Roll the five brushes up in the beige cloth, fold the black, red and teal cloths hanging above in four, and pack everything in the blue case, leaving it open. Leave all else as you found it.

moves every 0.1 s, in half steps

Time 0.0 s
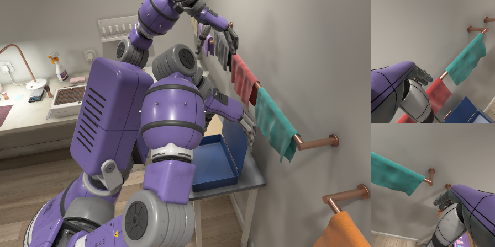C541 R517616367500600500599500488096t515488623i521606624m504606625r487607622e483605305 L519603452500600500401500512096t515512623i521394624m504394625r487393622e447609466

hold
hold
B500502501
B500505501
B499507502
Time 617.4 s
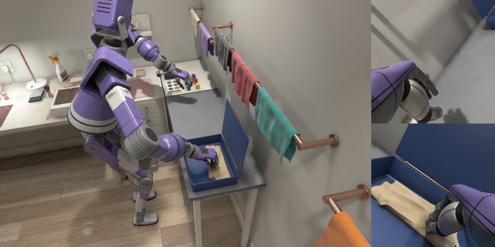C541 R517755461520598503597480516000t514539626i521550625m504549626r487547621e454662409 L488733600526597504407524528023t515472624i521434625m504434625r487433622e402655646

hold
hold
hold
hold
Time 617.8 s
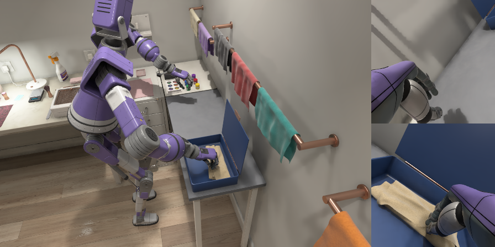C541 R517755461520598503597480516000t514539626i521550625m504549626r487547621e454662409 L488733600526597504407524528023t515472624i521434625m504434625r487433622e402655646

hold
hold
hold
hold
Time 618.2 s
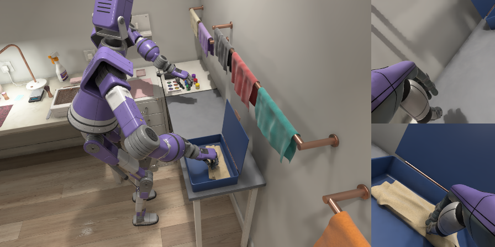C541 R517755461520598503597480516000t514539626i521550625m504549626r487547621e454662409 L488733600526597504407524528023t515472624i521434625m504434625r487433622e402655646

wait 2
R500500500
R500498500
R500494500
R500492500
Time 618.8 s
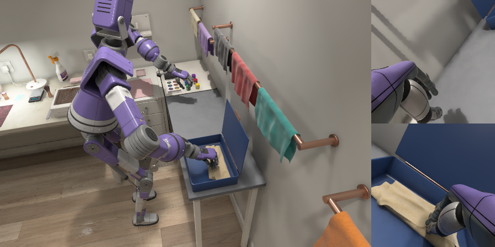C541 R517755461520598503597480516000t514539626i521550625m504549626r487547621e454661408 L488733600526597504407524528023t515472624i521434625m504434625r487433622e402655646

R500490500
R502490501
hold
R500496500
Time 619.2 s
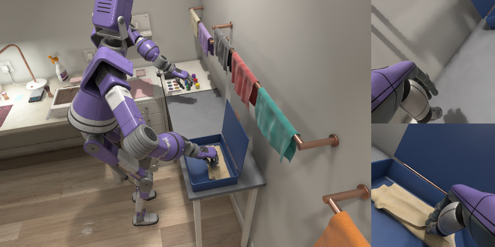C541 R517753461520598503597480516000t514539626i521550625m504549626r487547621e453661408 L488733600526597504407524528023t515472624i521434625m504434625r487433622e402655646

hold
hold
hold
hold
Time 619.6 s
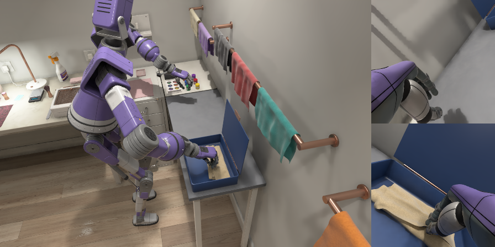C541 R517753461520598503597480516000t514539626i521550625m504549626r487547621e453660408 L488733600526597504407524528023t515472624i521434625m504434625r487433622e402655646

R496502499500500494500
R492502499502500488500
R482504498503500480500
R478504496504500472500
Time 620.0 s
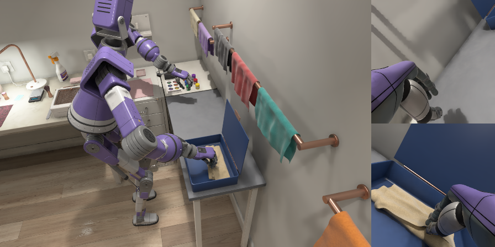C541 R516753461525597504595474516000t514539626i521550625m504549626r487547621e451662407 L488733600526597504407524528023t515472624i521434625m504434625r487433622e402655646

R476504496505500470500
R480506497505500474500
R485508499504500484500e499514504
R492512499503500492500
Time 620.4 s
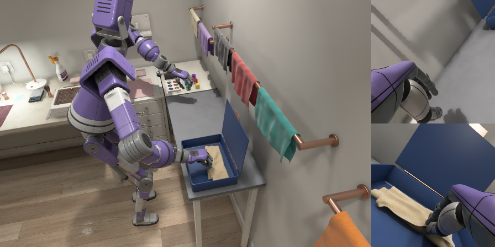C541 R512754460544590507588456515000t514539626i521550625m504549626r487547621e448666408 L488733600526597504407524528023t515472624i521434625m504434625r487433622e402655646

R500510500
R503508499
R506502500
R510498502
